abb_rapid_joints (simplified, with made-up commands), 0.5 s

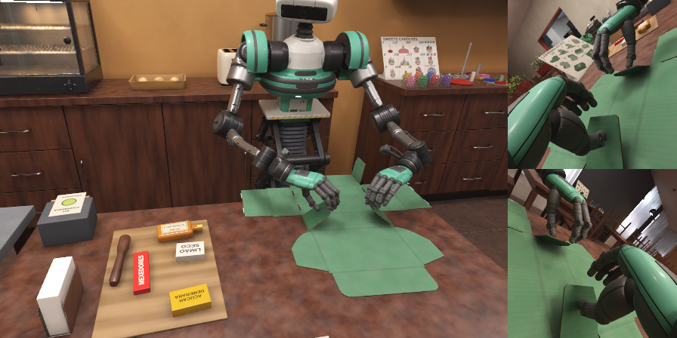R joints 35 23 -23 76 82 -47 -59, 618 -89 816, 29 41 -86, 51 70 51, 40, tips 15 22 124, 21 75 125, 4 77 125, -13 75 121, -28 76 109. L joints 42 19 -26 66 87 -53 -67, 627 64 815, 24 -44 -87, -41 77 -50, 41, tips 15 -22 124, 21 -76 125, 4 -79 125, -13 -76 122, -28 -78 110. Torso joints 239. Base. Camera 1396 -453 1331, -88 17 -44, 18 98 2
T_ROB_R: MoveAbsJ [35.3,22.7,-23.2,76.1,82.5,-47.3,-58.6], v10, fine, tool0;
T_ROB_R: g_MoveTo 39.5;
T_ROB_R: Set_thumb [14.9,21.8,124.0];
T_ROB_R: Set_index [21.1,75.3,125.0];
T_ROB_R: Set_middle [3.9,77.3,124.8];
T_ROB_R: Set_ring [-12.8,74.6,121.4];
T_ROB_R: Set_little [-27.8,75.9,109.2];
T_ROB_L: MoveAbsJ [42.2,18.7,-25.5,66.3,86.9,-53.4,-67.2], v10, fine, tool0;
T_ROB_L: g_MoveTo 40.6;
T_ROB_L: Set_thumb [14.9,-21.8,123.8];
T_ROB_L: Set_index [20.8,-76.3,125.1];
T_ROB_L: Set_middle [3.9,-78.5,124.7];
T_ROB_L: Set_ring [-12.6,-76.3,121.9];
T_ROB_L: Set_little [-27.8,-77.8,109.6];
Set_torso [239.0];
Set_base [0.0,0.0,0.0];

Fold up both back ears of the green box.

T_ROB_R: MoveAbsJ [35.2,19.3,-24.3,71.9,82.4,-44.9,-62.3], v80, fine, tool0;
T_ROB_R: g_MoveTo 19.6;
T_ROB_R: Set_thumb [15.6,34.0,122.0];
T_ROB_R: Set_index [21.1,66.2,124.0];
T_ROB_R: Set_middle [3.9,69.1,123.8];
T_ROB_R: Set_ring [-12.8,71.2,121.4];
T_ROB_R: Set_little [-27.8,72.9,109.2];
T_ROB_L: MoveAbsJ [41.6,15.6,-26.0,62.3,86.8,-51.2,-71.0], v80, fine, tool0;
T_ROB_L: g_MoveTo 20.8;
T_ROB_L: Set_thumb [15.5,-33.1,122.1];
T_ROB_L: Set_index [20.7,-66.8,124.1];
T_ROB_L: Set_middle [3.9,-69.9,124.7];
T_ROB_L: Set_ring [-12.6,-70.3,121.9];
T_ROB_L: Set_little [-27.8,-72.8,109.6];
Set_base [-0.1,0.0,0.0];
